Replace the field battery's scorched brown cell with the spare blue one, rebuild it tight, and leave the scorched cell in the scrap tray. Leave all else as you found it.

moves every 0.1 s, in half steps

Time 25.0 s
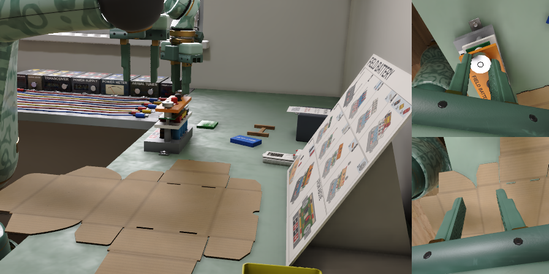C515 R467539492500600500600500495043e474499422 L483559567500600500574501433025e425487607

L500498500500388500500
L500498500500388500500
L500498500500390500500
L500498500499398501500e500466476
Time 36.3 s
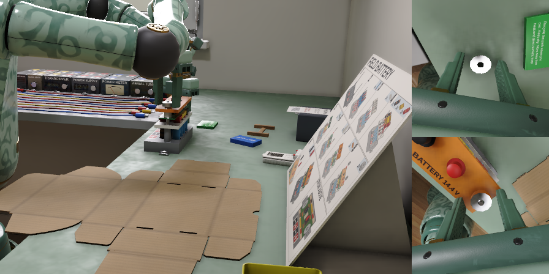C515 R478559531500600500581500441043e477521461 L480586600500600500581500442044e416504621

R500498500500500500460
R499498499500500500468
hold
R497500500500488500500 L499492499
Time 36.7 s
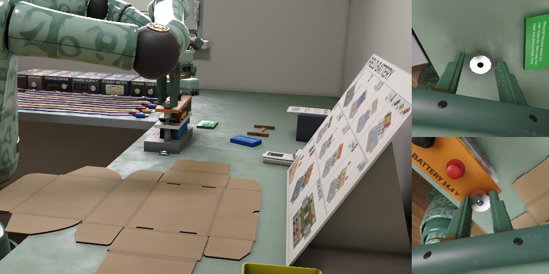C515 R478559531500600500581500441025e477521461 L480586600500600500581501442044e416504621

R497500500500466500500 L499482499
R497500500500440500500 L499468501
R497500500500416500500 L499456501
R497500500500400500500 L499444499
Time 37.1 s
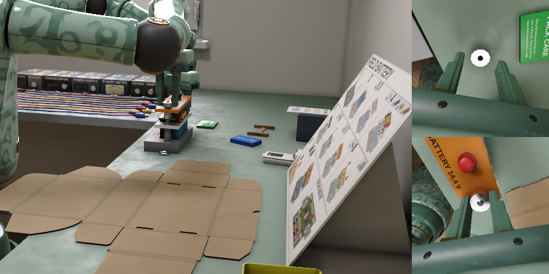C515 R478559531500600500598500480025e478517460 L480580600500600500581500442044e415501622

R497500500499396501500 L499440499
R497498500499396501500e503480497 L499446499
R497498500500396500500 L499460499
R497498500500396500500 L500476500500514500534
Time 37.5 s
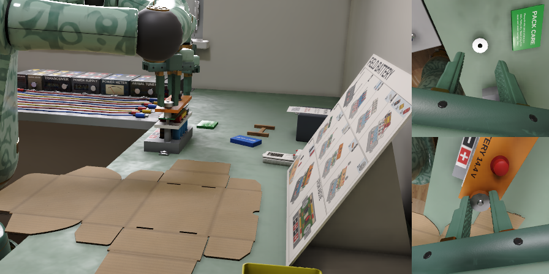C515 R478559531500600500588500547025e479512459 L480570600500600500581500442044e414495622

R497498500500396500500 L499490501500540500500
R497498500500396500500 L497498500500566500500
R497498500500394500500 L497500500501586499500
R497500500499394499500 L499498501501596499500
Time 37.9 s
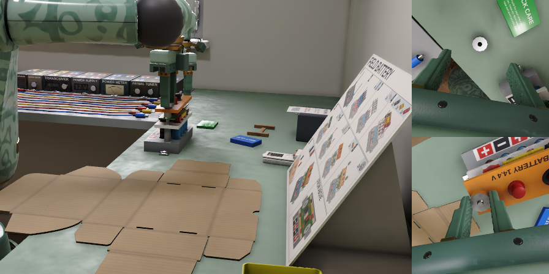C515 R478558531500600501519499598025e479507458 L480568600500600500547500412078e413498624

R497498500499396499500 L499498501500600500500e500518503
R499498499500396500500 L500500500500602500500
R499498499500396500500 L499500499501602499500
R499498499500396500500 L497500500501602499500
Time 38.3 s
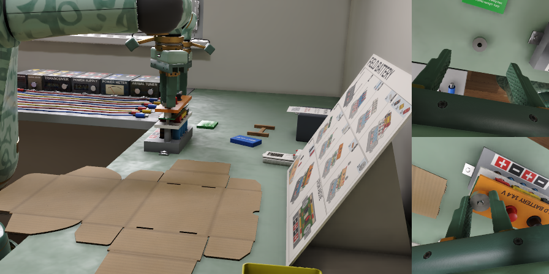C515 R478558531500600501444499583025e479502458 L480568600500600500473500404078e413502624

R499498499499396499500 L499498499501602499500
R497498500499396499500 L500498500501592499500
R499498499499396499500e497488503 L499498499501576499500e499508501
R499498499499396499500 L497498500500550500500
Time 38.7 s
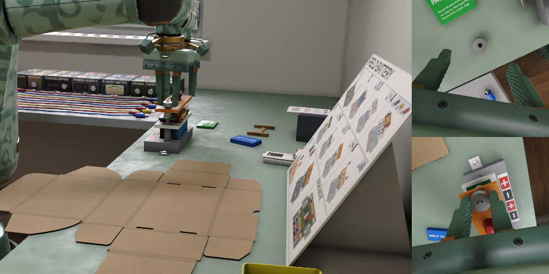C515 R478558531500600501404499528025e478498459 L480568600500600500422500437078e412506625

R499498499499396499500 L497498500500522500500
R499498499499394499500
R499498499500394500500
R499498499500396500500
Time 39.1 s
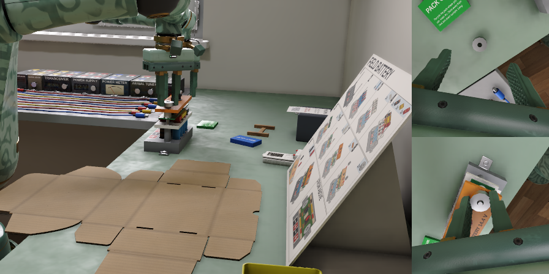C515 R478558531499600500418500443025e477494459 L480568600500600500413500451078e412506625

R499498499499396499500
R499498499500396500500
R499498499500396500500
R499498499500396500500
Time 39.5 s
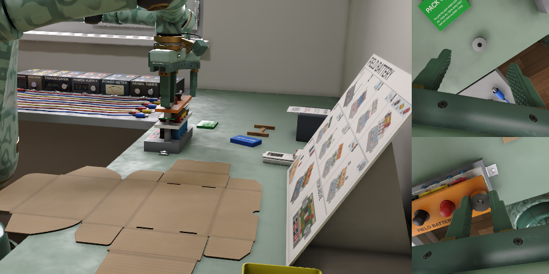C515 R478558531499600500482500402025e477491460 L480568600500600500413500451078e412506625

R499498499500394500500
R499498499500400500500
R499498499500408500500
R499498499500434500500
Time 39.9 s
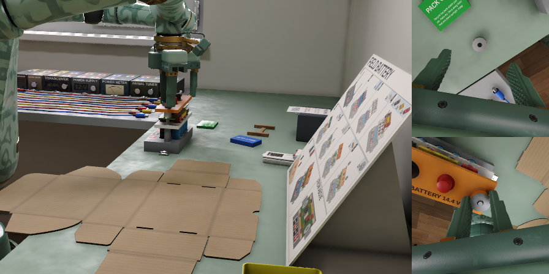C515 R478558531499600500554500416025e476489460 L480568600500600500413500451078e412506625

R499498499500470500500
R499498499500492500500
hold
hold
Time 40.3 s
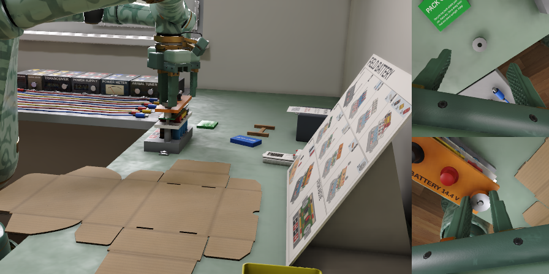C515 R478558531499600500565500424025e476489460 L480568600500600500413500451078e412506625

R499498499500540500519
R499498499500580500500
R499498499500598500500e504514498
R500500500500606500500
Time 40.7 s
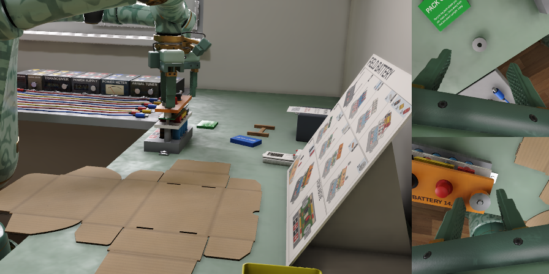C515 R478558531499600500522500402044e476490460 L480568600500600500413500451078e412506625

R500500500501610499500
R499498499500610500500 L500498500
R497500500500608500500
R499500501500610500500
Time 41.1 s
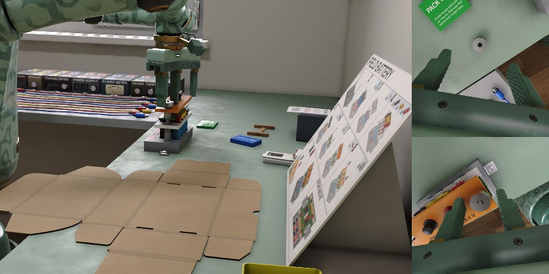C515 R478558531499600500443500418044e477493459 L480568600500600500413500451078e412506625

R500500500500610500500
R499498499500608500500
R499498499501608499500e504520496
R497498500501610499500
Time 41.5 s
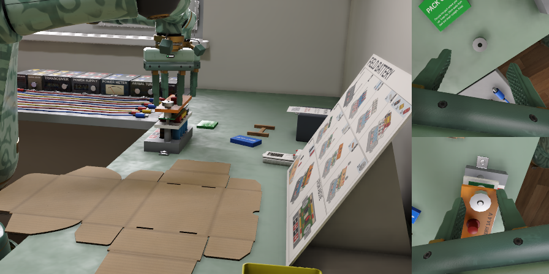C515 R478558531500600500401500486044e478496459 L480568600500600500413500451078e412506625

R499500499500610500500
R500500500500610500500
R500500500500610500500
R499498499500608500500
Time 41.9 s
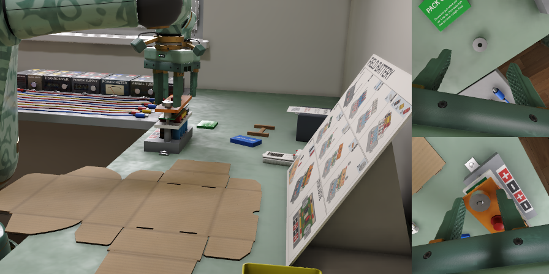C515 R478558531500600500423499564044e478500459 L480568600500600500413500451078e412506625

R499498499500608500500
R499500499500610500500
R497500500500610500500
R497500500500610500500e500528503
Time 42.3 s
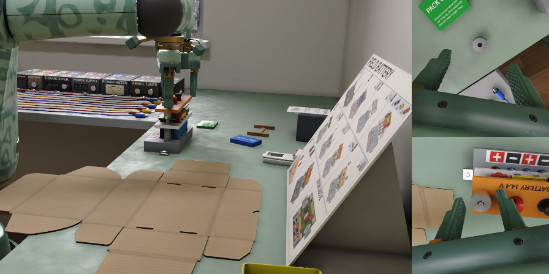C515 R478558531499600500495500600044e479504458 L480568600500600500413500451078e412506625

R500498500500608500500
R500498500500604500500
R499500499500588500500
R497500500500566500500
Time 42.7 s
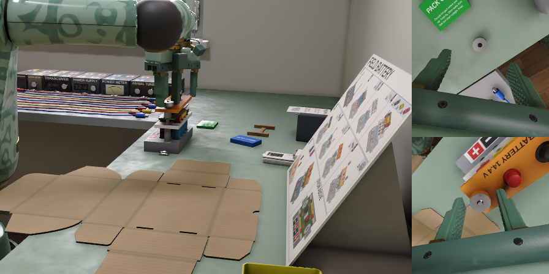C515 R478558531499600500565500576044e479510459 L480568600500600500413500451078e412506625

R499498499500536500500
R499498499500512500500
hold
R500500500500500500460
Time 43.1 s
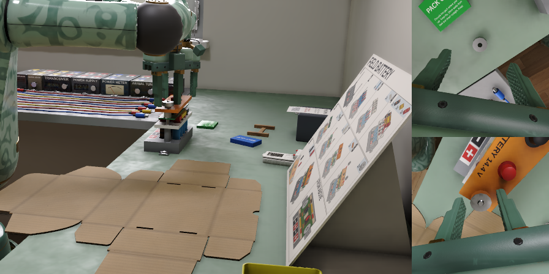C515 R478558531500600500576500564044e479511459 L480568600500600500413500451078e412506625

R500500500500500500460
R497498500500500500474
hold
R497498500500492500500
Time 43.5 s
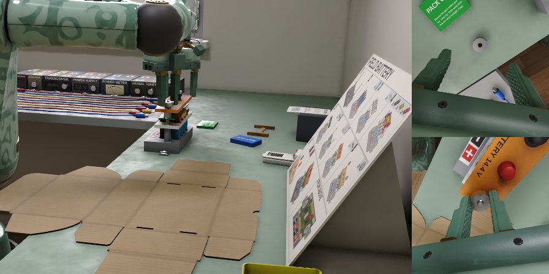C515 R478558531499600500577500564025e479511459 L480568600500600500413500451078e412506625

R497498500499452499500
R497498500499412499500
R499498499500394500500
R499498499500390500500
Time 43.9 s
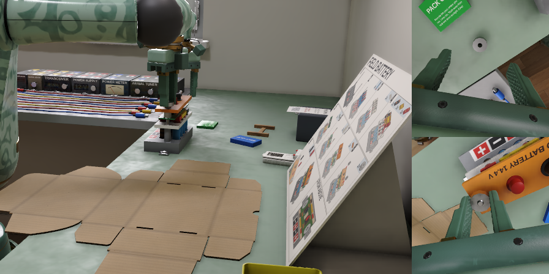C515 R478558531500600500532500595025e479506459 L480568600500600500413500451078e412506625

R499498499500390500500
R497498500500388500500e500484500
R497498500500388500500
R497498500500390500500
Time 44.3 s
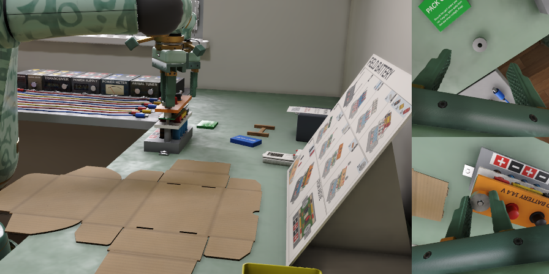C515 R478558531499600500451499587025e479502459 L480568600500600500413500451078e412506625

R497498500500390500500
R497498500500390500500
R497498500500388500500
R497498500500388500500
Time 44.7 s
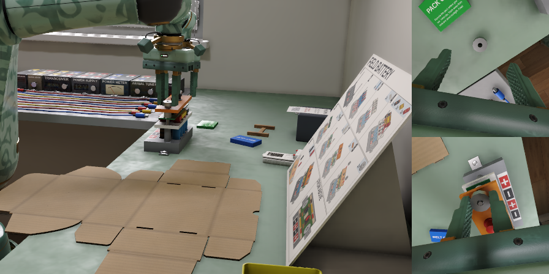C515 R478558531499600500402499522025e478497459 L480568600500600500413500451078e412506625

R497498500500390500500
R497498500500390500500
R497498500500388500500
R497498500500390500500
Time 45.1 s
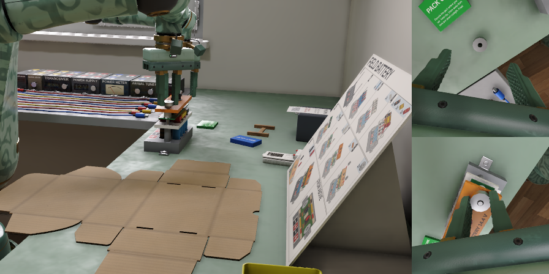C515 R478558531499600500418500442025e477494459 L480568600500600500413500451078e412506625

R497498500500390500500
R497498500500388500500
R497498500500390500500
R497498500500390500500
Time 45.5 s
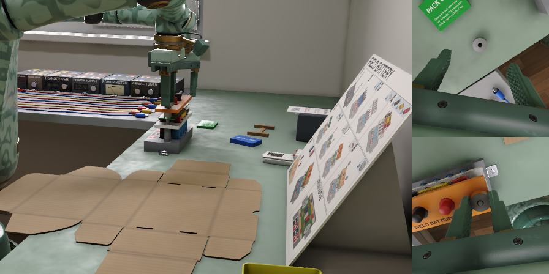C515 R478558531499600500488500401025e477490460 L480568600500600500413500451078e412506625

R497498500500390500500
R497498500500396500500
R497498500500436500500
R497498500500478500500
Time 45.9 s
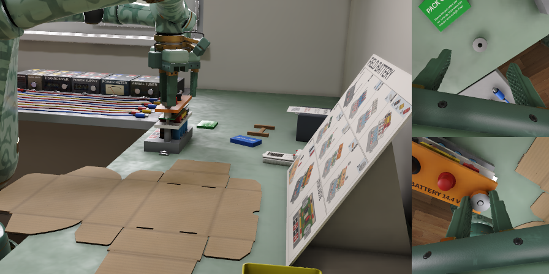C515 R478558531499600500551500414025e476488460 L480568600500600500413500451078e412506625

hold
hold
R497498500500540500519e504514496
R497498500500580500500
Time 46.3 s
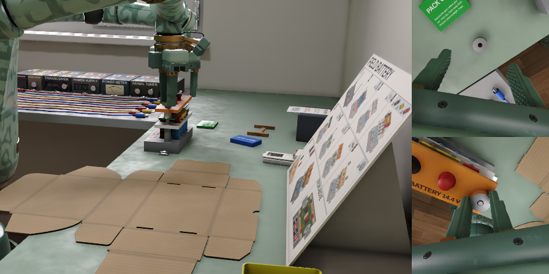C515 R478558531499600500546500411033e476489460 L480568600500600500413500451078e412506625

R499500499500600500500
R499500499500606500500
R500498500500610500500
R500498500501610499500
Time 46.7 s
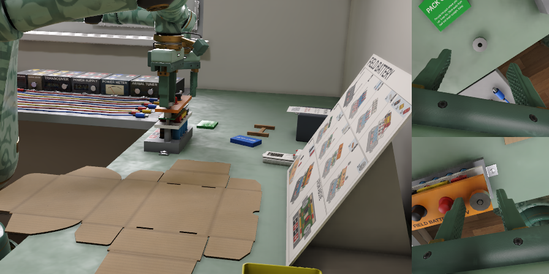C515 R478558531499600500469500405044e477492460 L480568600500600500413500451078e412506625

R499500499500608500500
R499500499500608500500
R500498500500610500500
R500498500500610500500
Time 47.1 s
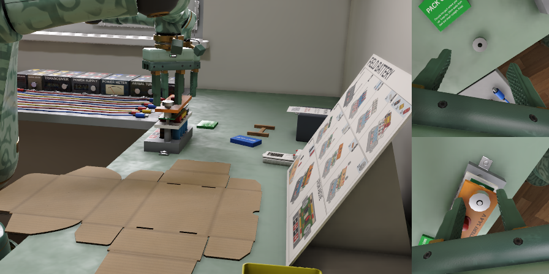C515 R478558531499600500414499449044e478495459 L480568600500600500413500451078e412506625

R499498499500610500500
R499500499500610500500
R499500499500610500500
R500500500500608497500
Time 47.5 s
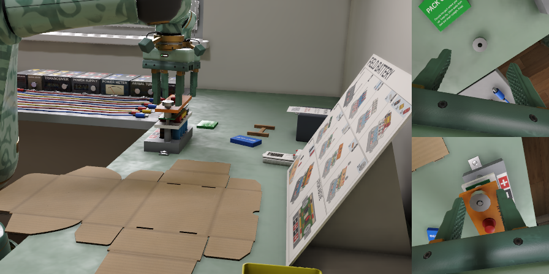C515 R478558531499600500408499539044e478498459 L480568600500600500413500451078e412506625

R499500499499608499500
R497498500500610500500
R500498500500610500500
R500500500500608500500
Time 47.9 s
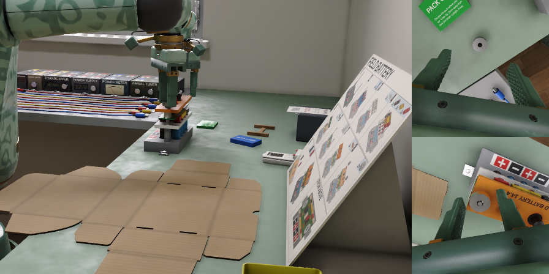C515 R478558531499600500466500594044e478502459 L480568600500600500413500451078e412506625

R497500500500610500500e501528501
R499500499500610500500
R499498499500608500500
R500498500500606500500
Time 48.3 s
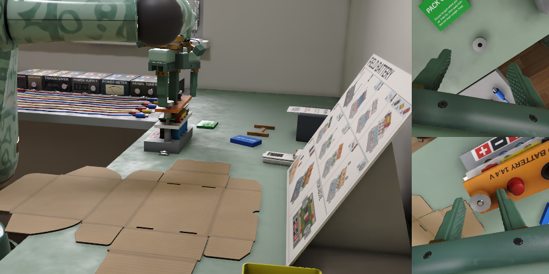C515 R478558531499600500546500589044e479507459 L480568600500600500413500451078e412506625

R499500501499588499500
R499500499499566499500
R499498499500536500500
R499498499500512500500
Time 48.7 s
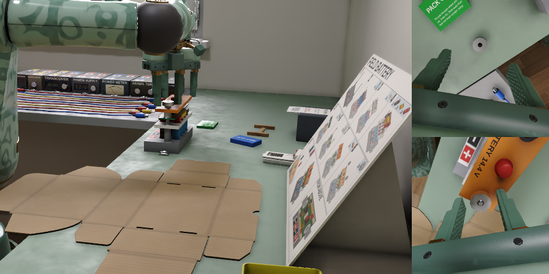C515 R478558531500600500583500557044e479510459 L480568600500600500413500451078e412506625

hold
R497500500500500500460
R500500500500498500460
R499498499500498500475
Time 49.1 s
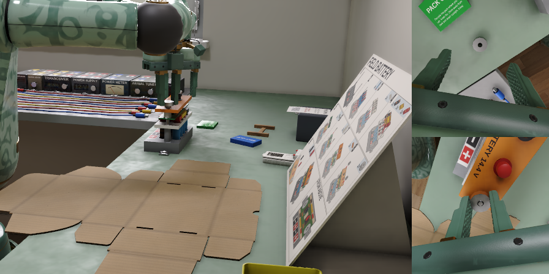C515 R478558531500600500584500555025e479510459 L480568600500600500413500451078e412506625

hold
R499498499500492500500
R499498499500454500500
R499498499500414500500
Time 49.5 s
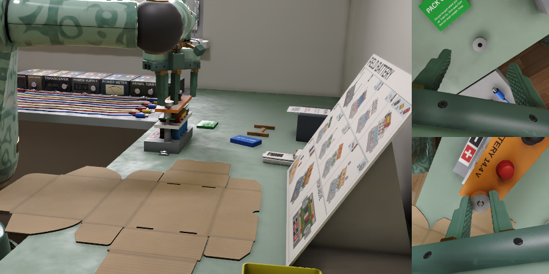C515 R478558531500600500574500567025e479509459 L480568600500600500413500451078e412506625

R499498499500394500500
R499498499500390500500
R499498499500390500500
R499498499500390500500e500484500
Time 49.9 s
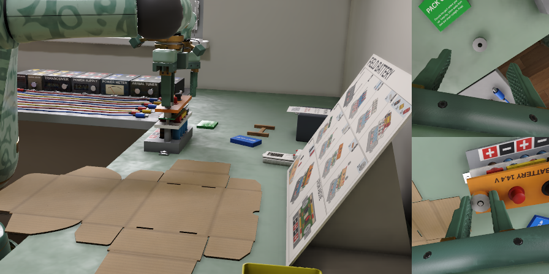C515 R478558531500600500503500600025e479504459 L480568600500600500413500451078e412506625

R500498500500390500500
R500498500500388500500
R499498501500388500500
R499498501500390500500
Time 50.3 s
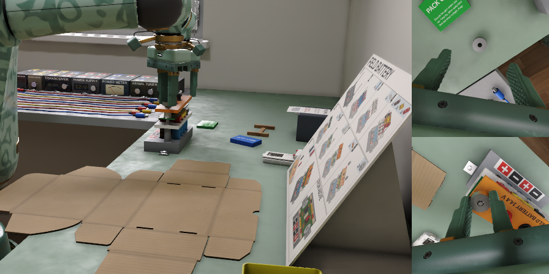C515 R478558531499600500428500569025e478500459 L480568600500600500413500451078e412506625

R499498501500390500500
R499498501500390500500
R497498500500390500500
R497498500500388500500
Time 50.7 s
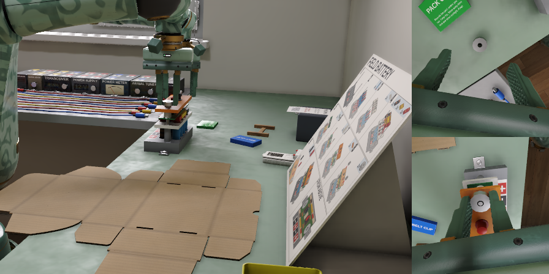C515 R478558531500600500400500493025e478495459 L480568600500600500413500451078e412506625

R496498502500388500500
R496498502500388500500
R496498502500388500500
R496498502500390500500
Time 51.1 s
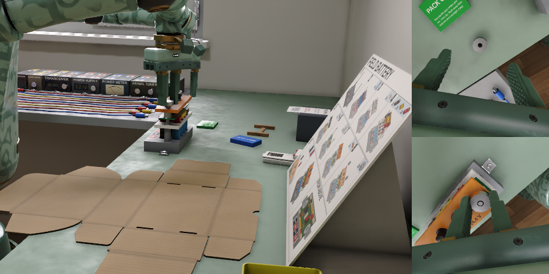C515 R478558531500600500439500421025e477492459 L480568600500600500413500451078e412506625

R496498502500390500500
R496498502500388500500
R494498500500388500500
R494498500500398500500
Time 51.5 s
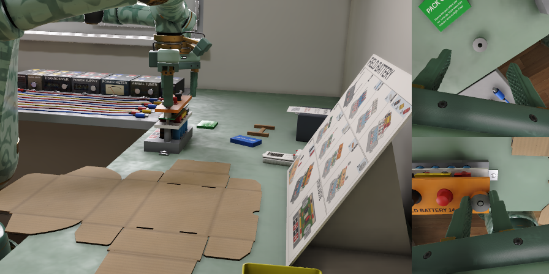C515 R478558531500600501518501402025e476489460 L480568600500600500413500451078e412506625

R496498499499436501500
hold
hold
hold
